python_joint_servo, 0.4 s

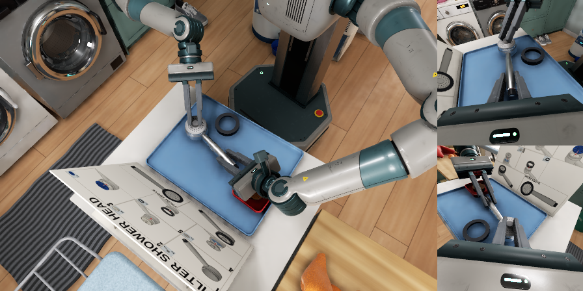R joints 76 32 -81 128 -142 62 56, 597 55 64, 57 61 -55, 73 -68 0, 18. L joints -66 133 40 93 -4 49 -104, 609 191 26, -6 -82 -58, -100 7 0, 26. Torso joints 532. Base. Camera 836 433 806, -28 -33 -90, -70 71 -4
right.servo_j([1.333, 0.556, -1.408, 2.235, -2.486, 1.080, 0.978])
right.gripper.move(0.018)
left.servo_j([-1.160, 2.322, 0.700, 1.625, -0.077, 0.860, -1.819])
left.gripper.move(0.026)
torso.move(0.532)
base.move(0.000, 0.000, 0.000)

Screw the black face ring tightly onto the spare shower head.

right.servo_j([1.336, 0.553, -1.409, 2.234, -2.481, 1.085, 0.976])
right.gripper.move(0.032)
left.servo_j([-1.158, 2.322, 0.700, 1.625, -0.078, 0.860, -1.818])
left.gripper.move(0.000)
